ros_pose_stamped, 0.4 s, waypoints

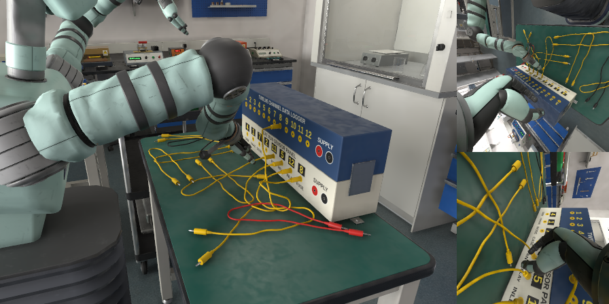R 570 58 69, 61 -20 -77, 31 95 0, 8, tips 12 25 104, 13 54 105, 6 37 62. L 463 350 402, 64 28 -71, 0 93 37, 8, tips 12 -25 104, 13 -54 105, 6 -37 63. Base. Camera 218 -733 458, 31 87 -39, 94 -34 -1
right_pose: {position: {x: 0.5700, y: 0.0575, z: 0.0685}, orientation: {x: 0.145, y: 0.929, z: -0.055, w: 0.335}}
right_gripper: {position: 0.0081}
right_thumb: {thumb_x: 0.0125, thumb_y: 0.0247, thumb_z: 0.1043}
right_index: {index_x: 0.0126, index_y: 0.0543, index_z: 0.1050}
right_middle: {middle_x: 0.0056, middle_y: 0.0366, middle_z: 0.0624}
left_pose: {position: {x: 0.4628, y: 0.3500, z: 0.4017}, orientation: {x: 0.065, y: 0.923, z: 0.177, w: 0.336}}
left_gripper: {position: 0.0079}
left_thumb: {thumb_x: 0.0124, thumb_y: -0.0251, thumb_z: 0.1042}
left_index: {index_x: 0.0129, index_y: -0.0545, index_z: 0.1052}
left_middle: {middle_x: 0.0055, middle_y: -0.0367, middle_z: 0.0625}
base: {forward: 0.0000, left: 0.0000, turn_left: 0.000}

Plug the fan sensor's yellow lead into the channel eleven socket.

right_pose: {position: {x: 0.5661, y: 0.0607, z: 0.0662}, orientation: {x: 0.165, y: 0.925, z: -0.071, w: 0.334}}
right_gripper: {position: 0.0080}
right_thumb: {thumb_x: 0.0124, thumb_y: 0.0248, thumb_z: 0.1043}
right_index: {index_x: 0.0120, index_y: 0.0544, index_z: 0.1054}
right_middle: {middle_x: 0.0055, middle_y: 0.0364, middle_z: 0.0621}
left_pose: {position: {x: 0.4625, y: 0.3499, z: 0.4019}, orientation: {x: 0.065, y: 0.923, z: 0.177, w: 0.336}}
left_gripper: {position: 0.0083}
left_thumb: {thumb_x: 0.0124, thumb_y: -0.0245, thumb_z: 0.1046}
left_index: {index_x: 0.0127, index_y: -0.0542, index_z: 0.1054}
left_middle: {middle_x: 0.0052, middle_y: -0.0366, middle_z: 0.0618}
